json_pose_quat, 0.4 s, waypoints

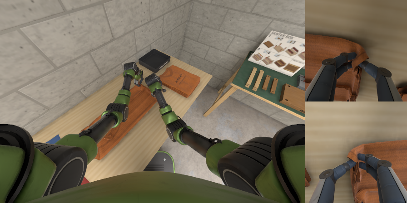R 619 -30 43, -4 4 -100, -80 60 6, 2, tips 0 -8 142, 12 10 145, -12 12 145. L 739 123 43, -4 4 -100, 79 -62 -6, 0, tips 0 6 142, 12 -7 144, -12 -7 144. Base. Head 0 58. Camera 104 1 761, 53 0 -85, 0 -100 0
{"right": {"position": [0.619, -0.030, 0.043], "rotation": [0.011, 0.445, -0.895, -0.026], "gripper": 0.002, "thumb": [0.000, -0.008, 0.142], "index": [0.012, 0.010, 0.145], "middle": [-0.012, 0.012, 0.145]}, "left": {"position": [0.739, 0.123, 0.043], "rotation": [0.026, -0.899, -0.438, 0.012], "gripper": 0.000, "thumb": [0.000, 0.006, 0.142], "index": [0.012, -0.007, 0.144], "middle": [-0.012, -0.007, 0.144]}, "base": [0.000, 0.000, 0.000], "head": [0.000, 1.011]}

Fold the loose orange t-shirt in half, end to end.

{"right": {"position": [0.612, -0.024, 0.067], "rotation": [0.000, 0.448, -0.894, 0.000], "gripper": 0.000, "thumb": [0.000, 0.007, 0.134], "index": [0.012, -0.005, 0.139], "middle": [-0.012, -0.004, 0.138]}, "left": {"position": [0.732, 0.128, 0.067], "rotation": [0.001, -0.899, -0.438, -0.001], "thumb": [0.000, -0.011, 0.133], "index": [0.012, 0.006, 0.138], "middle": [-0.012, 0.007, 0.138]}}
